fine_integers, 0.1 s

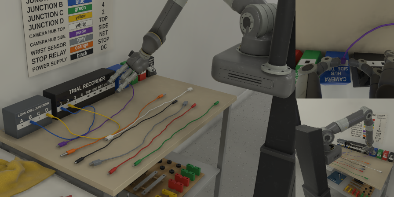R 741 -123 58, 51 10 -86, -9 99 6, 20, tips 0 -23 158, 30 117 163, 0 20 161, -30 123 159. Base. Camera -387 1323 761, 52 -76 -40, -82 -58 3
74069,-12270,5847,-966,26015,1104,2026,0,-2323,15802,3034,11720,16315,0,2033,16055,-3034,12253,15896,0,0,0

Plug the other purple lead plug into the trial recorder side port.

72347,-10360,7561,-1763,25994,1327,2721,0,-2573,15799,3034,12372,15758,0,2443,16048,-3034,12486,15716,-22,0,-3
